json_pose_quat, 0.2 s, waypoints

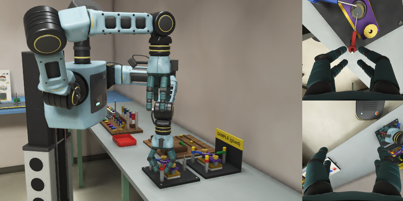R 389 -272 381, 0 0 -100, 0 100 0, 112, tips 19 -66 131, 19 66 131, -19 66 131, -19 -66 131. L 372 -43 75, -1 -7 -100, 100 -4 -1, 26, tips 19 21 131, 19 -21 131, -19 -20 131, -19 20 130. Base. Camera 509 -1156 566, -16 97 -20, 99 16 1
{"right": {"position": [0.389, -0.272, 0.381], "rotation": [0.001, 0.000, -1.000, -0.001], "gripper": 0.112, "thumb": [0.019, -0.066, 0.131], "index": [0.019, 0.066, 0.131], "middle": [-0.019, 0.066, 0.131], "ring": [-0.019, -0.066, 0.131]}, "left": {"position": [0.372, -0.043, 0.075], "rotation": [0.023, 0.721, 0.692, -0.029], "gripper": 0.026, "thumb": [0.019, 0.021, 0.131], "index": [0.019, -0.021, 0.131], "middle": [-0.019, -0.020, 0.131], "ring": [-0.019, 0.020, 0.130]}, "base": [0.000, 0.000, 0.000]}

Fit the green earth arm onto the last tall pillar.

{"right": {"position": [0.389, -0.271, 0.381]}, "left": {"position": [0.354, -0.015, 0.109], "rotation": [0.021, 0.850, 0.524, -0.045], "thumb": [0.019, 0.022, 0.131], "middle": [-0.019, -0.020, 0.130], "ring": [-0.019, 0.020, 0.131]}}
